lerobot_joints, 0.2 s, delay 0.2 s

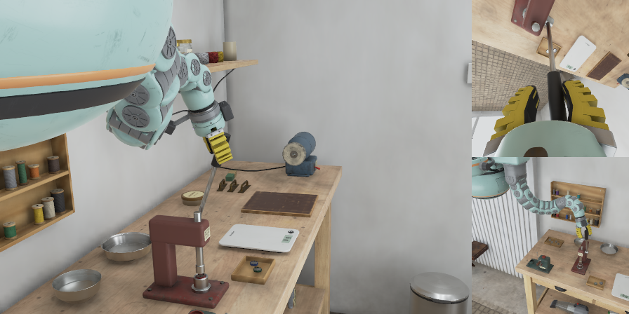R joints 0 11 -19 24 -47 -35 44, 694 48 1220, 38 -14 -91, 75 62 21, 39. Torso joints 935. Camera -311 -336 1462, 92 31 -23, 32 -95 -3
{"j1.pos": 0.5, "j2.pos": 11.0, "j3.pos": -19.1, "j4.pos": 24.1, "j5.pos": -47.4, "j6.pos": -34.8, "j7.pos": 44.4, "grip.pos": 44, "t1.pos": 935.0}

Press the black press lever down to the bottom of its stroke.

{"j1.pos": 13.4, "j2.pos": 9.6, "j3.pos": -19.0, "j4.pos": 22.1, "j5.pos": -41.2, "j6.pos": -31.6, "j7.pos": 56.3, "grip.pos": 42, "t1.pos": 934.8}
